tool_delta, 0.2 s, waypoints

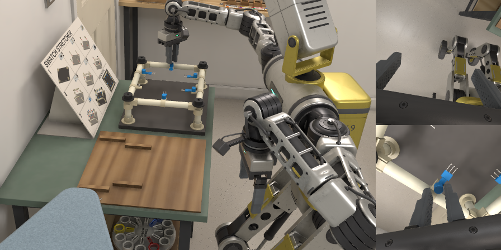R -20 784 1718, 0 100 0, -71 0 -71, 20. L 175 696 850, 0 100 0, -11 0 99, 110. Base. Camera 920, 3 53 85, 100 -5 0

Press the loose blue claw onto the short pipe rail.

R500500500 L500500500
